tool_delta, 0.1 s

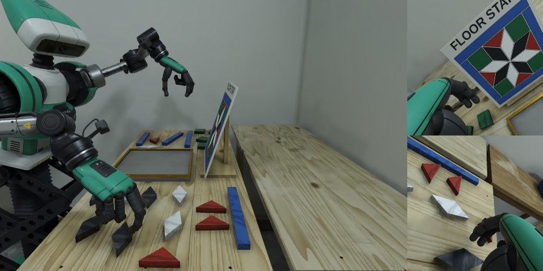R -167 308 453, 0 100 0, 96 0 -29, 53, tips 15 11 124, 24 79 126, 6 80 125, -10 40 66, -21 39 60. L -100 112 980, -1 100 0, -100 -1 5, 62, tips 15 -8 124, 24 -84 125, 6 -86 125, -10 -40 66, -22 -39 59. Base. Camera 1155, 0 27 96, 100 0 0

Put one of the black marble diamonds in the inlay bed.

R500501500500500500495t500503500i500499500m500498500r500500500l500500500 L448475526500500502491t500495500i500502500m500503500r500500499l501500499 B500500500
